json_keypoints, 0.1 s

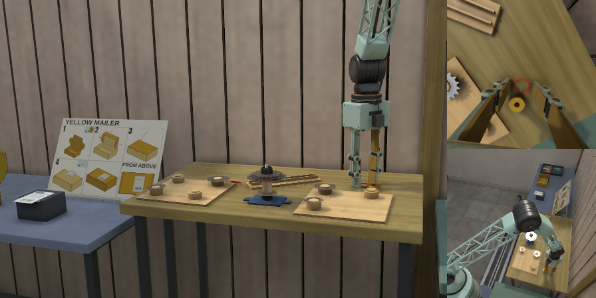R 405 -666 25, 0 0 -100, -64 -77 0, 56. Base. Camera 228 912 463, 37 -90 -21, -93 -37 -4
{"arm": {"points": [405.3, -665.5, 145.0, 429.6, -636.8, 24.9, 380.9, -694.8, 25.0]}, "base": [0.0, 0.0, 0.000]}

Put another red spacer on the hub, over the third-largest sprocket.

{"arm": {"points": [405.3, -665.3, 144.2, 421.7, -646.3, 24.2, 389.1, -685.1, 24.3]}, "base": [0.1, -0.1, 0.000]}
